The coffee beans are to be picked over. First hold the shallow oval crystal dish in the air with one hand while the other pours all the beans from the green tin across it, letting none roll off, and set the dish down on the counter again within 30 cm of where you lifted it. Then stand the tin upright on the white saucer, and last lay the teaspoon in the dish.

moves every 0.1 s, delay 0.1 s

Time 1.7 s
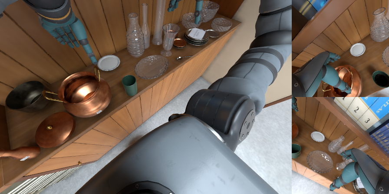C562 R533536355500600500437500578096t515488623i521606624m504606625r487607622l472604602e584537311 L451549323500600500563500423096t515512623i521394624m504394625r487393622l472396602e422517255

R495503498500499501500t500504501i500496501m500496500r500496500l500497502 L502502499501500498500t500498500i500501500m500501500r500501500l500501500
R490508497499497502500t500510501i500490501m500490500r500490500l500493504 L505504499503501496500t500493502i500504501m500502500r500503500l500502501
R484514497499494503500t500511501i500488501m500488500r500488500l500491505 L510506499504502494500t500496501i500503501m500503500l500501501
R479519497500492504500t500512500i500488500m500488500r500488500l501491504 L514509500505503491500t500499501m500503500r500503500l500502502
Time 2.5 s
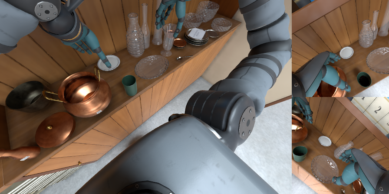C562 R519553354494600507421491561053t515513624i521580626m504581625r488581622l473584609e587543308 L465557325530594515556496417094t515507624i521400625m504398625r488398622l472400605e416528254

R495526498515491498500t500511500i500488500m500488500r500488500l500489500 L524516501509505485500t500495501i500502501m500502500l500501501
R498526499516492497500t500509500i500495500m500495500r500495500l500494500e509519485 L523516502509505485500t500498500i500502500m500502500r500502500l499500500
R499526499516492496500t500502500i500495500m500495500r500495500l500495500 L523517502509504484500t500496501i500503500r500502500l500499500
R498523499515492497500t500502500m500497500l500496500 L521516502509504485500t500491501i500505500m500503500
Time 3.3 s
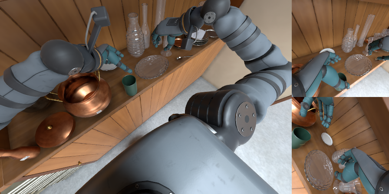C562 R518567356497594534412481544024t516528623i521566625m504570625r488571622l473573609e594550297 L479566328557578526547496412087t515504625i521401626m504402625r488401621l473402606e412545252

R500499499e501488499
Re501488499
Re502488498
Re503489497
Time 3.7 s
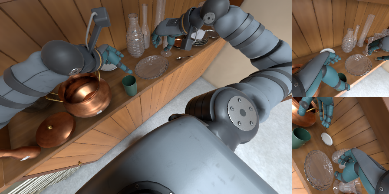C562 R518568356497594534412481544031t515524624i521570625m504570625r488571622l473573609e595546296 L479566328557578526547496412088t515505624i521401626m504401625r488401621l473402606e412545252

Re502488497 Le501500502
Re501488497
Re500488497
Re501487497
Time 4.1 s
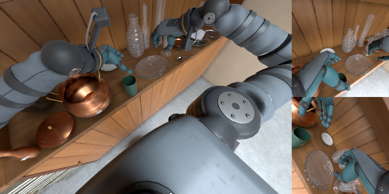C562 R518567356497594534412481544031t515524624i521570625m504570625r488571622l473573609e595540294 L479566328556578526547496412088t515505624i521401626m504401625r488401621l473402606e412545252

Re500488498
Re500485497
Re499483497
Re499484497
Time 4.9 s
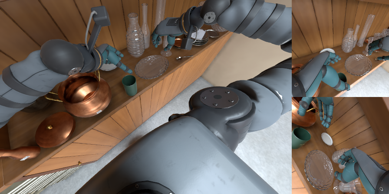C562 R518567356497594534412481544031t515524624i521570625m504570625r488571622l473573609e595525291 L479566328556578526547496412088t515505624i521401626m504401625r488401621l473402606e412545252

Re494479497
Re493478497
Re491478497
Re490478497
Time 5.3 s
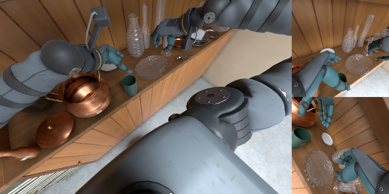C562 R518567356497594534412481544031t515524624i521570625m504570625r488571622l473573609e592515288 L479566328556578526547496412088t515505624i521401626m504401625r488401621l473402606e412545252

Re489478497
Re488479498
Re489482499
Re489484499
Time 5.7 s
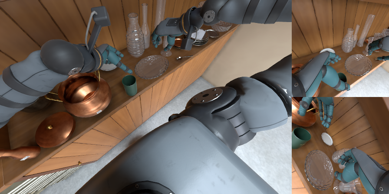C562 R518567356497594534412481544031t515524624i521570625m504570625r488571622l473573609e587505286 L479566328556578526547496412088t515505624i521401626m504401625r488401621l473402606e412545252

Re489486500
Re490489500
R500502499501499500500e491490501 L502501499501500498500t500499500r500501500
R499512499507496499500 L509508500504501493500i500501500
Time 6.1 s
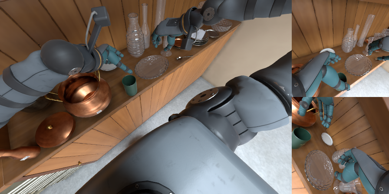C562 R518568356497594535412481543031t515524624i521570625m504570625r488571622l473573609e582499286 L479566328557577527547496412088t515505624i521401626m504401625r488401621l473402606e412545252

R499522499514493497500 L514516501507501489500
R499526499516491496500 L511519499507498490500
R498527498516491497500e478494525 L504520495505494493500t500501500
R498526498516491498500e490507527 L496521492503490497500
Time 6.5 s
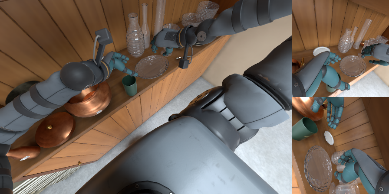C562 R517578357496584554407477527031t515524624i521570625m504570625r488571622l473573609e573494292 L484574328566566535549497413087t515504624i521402626m504401625r488402621l473402606e412558249

R501524499514493499500e498516526 L491520491502487500500
R503521498511495502500 L489517491501487502500
R504518496508496506500 L489514492500489502500
R506514494503498510500 L491510494500492501500
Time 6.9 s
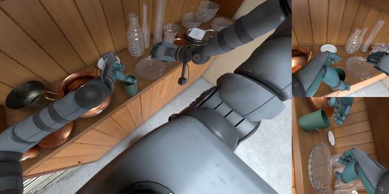C562 R518588356486572567406469514031t515524624i521570625m504570625r488571622l473573609e576503301 L478582325557566549566499425088t515505624i521402626m504401625r488402621l473402606e413565247

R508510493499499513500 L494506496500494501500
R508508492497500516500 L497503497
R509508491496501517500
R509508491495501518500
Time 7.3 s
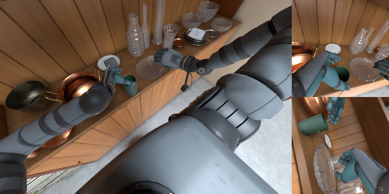C562 R521592354471570565415450516031t515524624i521570625m504570625r488571622l473573609e582511302 L477583325554567551569500427088t515505624i521402626m504401625r488402621l473402606e413566246

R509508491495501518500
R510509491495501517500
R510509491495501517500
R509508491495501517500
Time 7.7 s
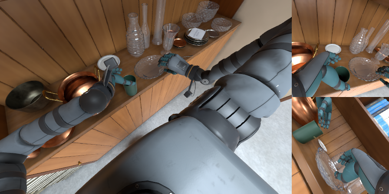C562 R525596350453565560432430522031t515524624i521570625m504570625r488571622l473573609e585521305 L477583325554567551569500427088t515505624i521402626m504401625r488402621l473402606e413566246

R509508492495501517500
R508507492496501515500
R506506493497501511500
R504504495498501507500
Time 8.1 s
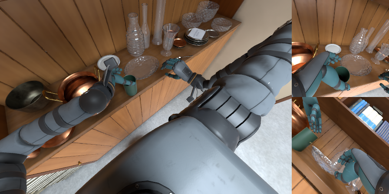C562 R528599347440556557449418527031t515524624i521570625m504570625r488571622l473573609e586530307 L477583325554567551568500427088t515505624i521402626m504401625r488402621l473402606e413566246

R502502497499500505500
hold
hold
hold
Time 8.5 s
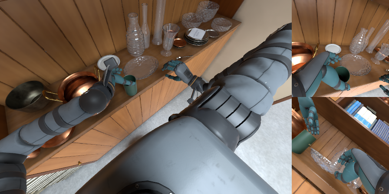C562 R528599346437554556453416528031t515524624i521570625m504570625r488571622l473573609e586532308 L477583325554567551569500427088t515505624i521402626m504401625r488402621l473402606e413566246

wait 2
R500499498 L500500498
hold
R500499498
L500499498
hold
R499499499 L500500498
R495500498500501500500 L501504499
R488500498 L501508500t500497500i500502500m500503500r500502500l500501500
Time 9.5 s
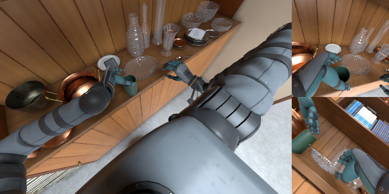C562 R527599346438554557453416528031t515524624i521570625m504570625r488571622l473573609e586532308 L477584324554567551569500427088t515505624i521402626m504401625r488402621l473402606e413567246

R480501498 L502514501t500495501i500501500m500501500
R473502497500501500500r500499500l500499500 L503518502t500485502i500506501m500504500r500504500l499502501e504507500
R470503498t500504500i500498500m500499500 L504520502t500497500i500503500m500504500
R470505500t500502500m500497500r500497500l500497500 L503519501t500494500m500503500r500504500l499500500
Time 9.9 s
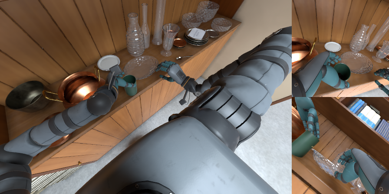C562 R515601346439554557454416529029t515525624i521569625m504569625r488570622l473572609e586537308 L479593326554567551568500427074t515495626i521407626m504406625r488405621l472406608e415570246

R475509502t500505499i500497499m500498499r500497500l500497500 L503516500t501483499i500508500m500506500r500504500l500501500
R481512505t501515496i500492498m500495498r500495500l500495500 L502511500t500501499i500501499r500505500l500504501
R486515507t500503500i500496500m500496500 L501507500t500499499i500505499m500510500r500509500l500508501
R490515507500501500500r500496500l500496500 Lt499509499i500496499m500512500r500512500l499509500
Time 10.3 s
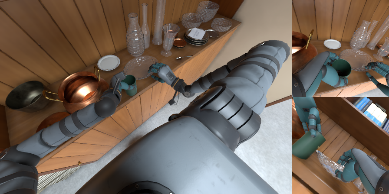C562 R507606348438554557454416529014t516535622i521563624m504565624r488565622l473567609e585547310 L479597326554567551569500427066t515492625i521410625m504411625r488411621l473414610e416574245

R493511505t499496502i500499501m500497501r500497500l500497500 L500500499t500496500i500502500m500501500r500504500l499500499
R495507503t500504500i500498500m500499500r500496500l500496500 Lt501477498i500510501m500502500
R497504501t502519494i500491497m500496498r500496500l500496500 Lt503458492i499521499m500503499
R499501500t500502500i500496500m500495500r500495500l500495500 Lt503459490i499521498m500511498r500504500
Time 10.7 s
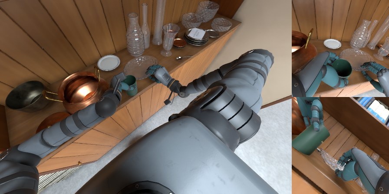C562 R505610350439554558454416530007t516538622i521558624m504561624r488560622l473562609e584552310 L479597326554567551568500427060t516487625i521413626m504412625r488414621l472414609e416574245

Rt500495501i500498501m500496501r500495500l500495500 L500500499t503459489i499525497m500517497r500508500
Ri500505501r500495500l500495500 Li499526497m501518497l500504500
Rt499495501m500496500r500495500l500495500 L500499499t502460488r501508499
R500500499i500504500m500495500r500495500l500495500 L500496498t502459488r501508499
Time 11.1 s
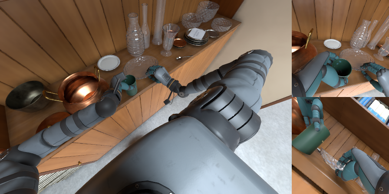C562 R505610351439554558454416530014t515531624i521561625m504558626r488555622l472557609e584552310 L479597327554567551569500427059t516488625i521414626m504414625r487417622l472417609e416574245

Rm500495500r500496500l500496500 L500490498
Ri500501500m500495500 L500482498e498489506
R500499498t501512497i500495499m500498498r500502500l500501500 L501473497501501502500t501459488i500522497m501515497e498482510
R500497498t503527490i499487496m500494496r500502500 L502465495501501505500t500461489e499478513
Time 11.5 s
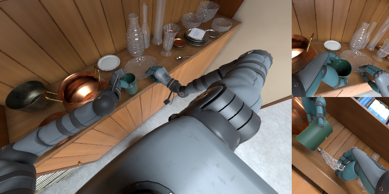C562 R505610351439554558454416530010t515532624i521563625m504552625r488552622l472554610e584552310 L480590326554567551568501427059t516488625i521415625m504414625r488417621l472418609e415569247

R500494498t505539481i499480492m501492494 L505458491501502509500t500462490i500520498m501514498e501473516
R500489499i499483493m501491495l501499499 L507455488501503513500t500463491i499519498e503466519
R500483499t503530484m501489495r500499500l501495498 L507457488501505515500t500464491i499518498m500513498r500506500e505463518
R499479497501499501500t502526487i500485494 L507462490501506516500e505463515
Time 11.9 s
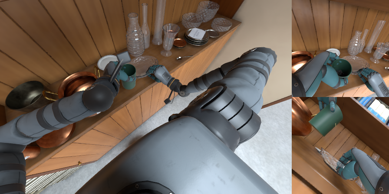C562 R505606350439555557453417530000t517541622i520558624m505552624r488553622l472556609e585548310 L482572322543575550563514424059t516489625i521415625m504414625r488417621l472418609e416556254

R495478492501498501500t502529484i500482492m500488494l501496499 L504471495502508517500
R492479487501496501500t501530483 L502480501502509516500t500465492
R492481483502493501500 L500488505502510515500
R494485482502491501500i498483492 L499492507502511515500i499517498
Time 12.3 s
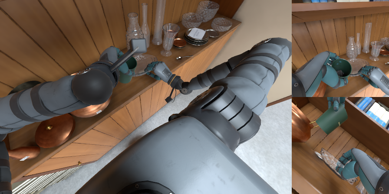C562 R502598346436555553451417527000t519540622i522557624m506551625r488553622l473555609e586541309 L483562322530583547547530417059t516489625i521415625m503414625r487417622l472418609e417544257

R497489485501489501500 L499494507501511515500
R500492488501488501500 L499494507501511514500r501506499
R501493490501488501500 L499494507502511514500
R501494491501490501500 L499494507502511515500
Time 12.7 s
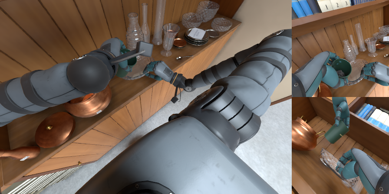C562 R501595339427555540447417518000t519541622i521558624m507551625r488553622l473554609e586536308 L482560327516588544521541411059t516489625i521415625m503414625r487417622l472418609e417538256

R500495493501493501500 L500494507501511515500
R500496496501495501500 L500494507502511514500
R500497498501498502500t499530483m498489493l501498499 L499494508502511514500t499466492
R500498498 L499497510502511515500
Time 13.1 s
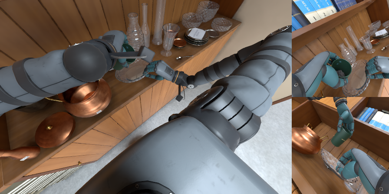C562 R501594338424555535446417514000t518541622i521558624m505551625r488553622l473554609e586534308 L481558330505590544499544410059t516489625i521415625m503414625r487417622l472418609e418533256

L500502516502510514500e506492504
L500509523502509513500e510496508
L500517532502508512500e515504513
L500523538502507511500e519509516
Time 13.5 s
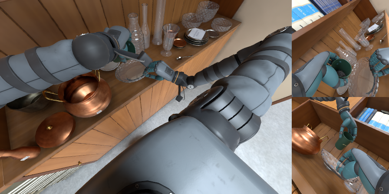C562 R501594338424555536447417515000t518541622i521558624m502550624r487552622l473554609e586535308 L481562341493589546477544413059t515489624i521415625m503414625r487417622l472418609e422531260

R500498499502500502500t499530484i499482492l500499500 L500524538502507510500
L500521534502506509500
L500515524502504506500e516516512
L500509514501502503500e511517508
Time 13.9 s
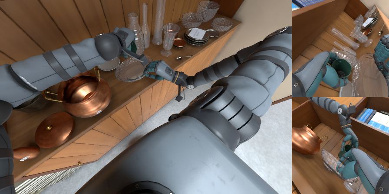C562 R501594338424554536447416514000t517541622i520558624m502550624r487552622l473555609e586535308 L480572357486586548464541416059t515489624i521415625m503414625r487417622l472418609e430537265

Rt498529484l501498499 L500504505501501502500t499465492m502512499
L500501500
hold
hold
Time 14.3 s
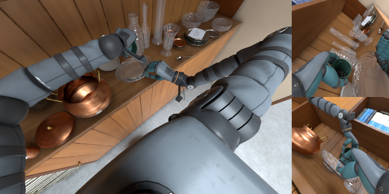C562 R501594338424554536447416514000t517541622i519558624m502550624r487552622l473554609e586535308 L480573359484586549462541417059t515489624i521415625m504414625r488417622l472418609e431539266

Rt498529484m503489493l499499500
hold
hold
Rt496529484m498489494l500498500
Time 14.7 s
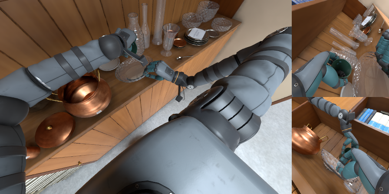C562 R501594338424554536447416514000t518540622i520557624m508551624r488552622l472555609e586535308 L480573359485586549463541417059t515489624i521415625m504414625r488417622l472418609e431539266

hold
R501498498501499501500 L501501498502501502500
R501498498502498502500m500488493l501498499 L502503497504502505500
R501498498504497503500 L503505496506502509500
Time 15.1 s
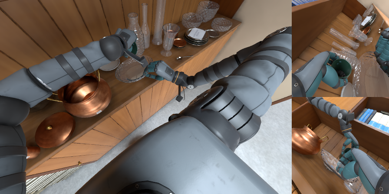C562 R501594338423553535447416512000t517541622i519557624m504551625r488552622l472555610e586535308 L481573359482584552460542418059t515489624i521415625m504414625r488417622l472418609e431539266

R502499499505496503500 L504507496508503512500e503514503
R502499499505496504500e500506502 L505509496510504513500e503523502
R502499498504496504500 L504508496511504514500e502524500
R502498498505496503500 L504506496510504513500e504524500
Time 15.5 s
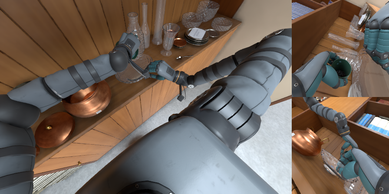C562 R502594338419548533450414505000t517541622i519557624m505551625r488552622l472555609e586537309 L482576358470571564448544427059t515489624i521415625m504414625r488417622l472418609e431547266

R502499498504496503500 L505506495510504512500e503525498
R501499498503497503500 L504505494510504511500e502523497
Rt496529484m500488492l502497499 L502503493509504510500t501465492m500513498e499520495
R500497499 L501501492508504509500e498519494
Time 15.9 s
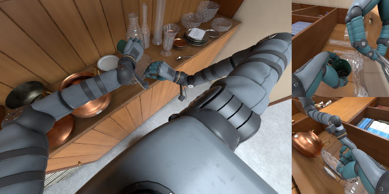C562 R502594338417546531452412499000t517540622i519557624m505551625r488552622l472555609e586539309 L483579357464555575436544437059t515489624i521415625m504414625r488417622l472418609e431557264

L499501491507504508500e496514494
L498500490507503507500e495512493
L497499489506503506500e495511493
L497499489506502505500e495510493
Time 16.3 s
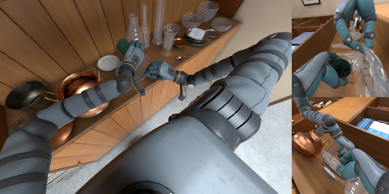C562 R502594338417546532452412499000t517540622i520557624m507551625r488552622l473554609e586539309 L483578353462543582428542445059t515489624i521415625m504414625r488417622l472418609e428563261

L498499490506502505500e495509493
Rt495529485l501498499 L499499491505502505500e496507494
L498499491504502505500
L498499491504502504500
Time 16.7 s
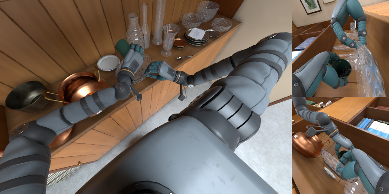C562 R502594338417546532452412499000t517540622i520557624m507551625r488552622l473555609e586539309 L482578350462534586423541450059t515489624i521415625m504414625r488417622l472418609e426567258

L498499492505502504500
L498499492505502505500
L498499492505502505500
L498498492506502505500
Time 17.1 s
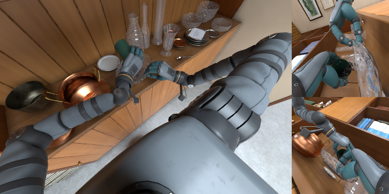C562 R502594338417546532452413499000t517540622i520557624m507551625r488552622l473555609e586539309 L481577347463525590419538456059t515489624i521415625m504414625r488417622l472418609e423568255

L499498492507503505500
Rt495529484m498487491l501499500 L499498492507503505500t503462491i499521498m500515498r500505500l500503500
L499499492506502505500
L500499493505502504500
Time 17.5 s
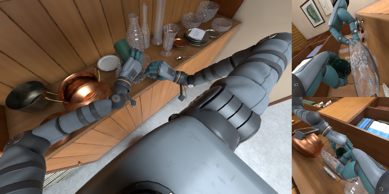C562 R502594338417546532452413499000t517540622i520557624m506551624r488552622l473556609e586539309 L481576344465513593414536463059t516489625i521416625m503415625r487417622l472420609e421571252

L500499495503501503500
hold
L500499500
L500499503498499497500
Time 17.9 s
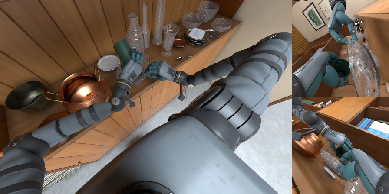C562 R503594338417546532452413499000t516540622i520557624m506551625r488552622l473556610e586539309 L481576344466510593413535464059t517489625i521416625m503415625r487418622l472421609e421571252

L501499506495498494500
L503499510491496492500
L504500513489495490500e512489516
R500499498 L504500515488495489500t500462490m501514498
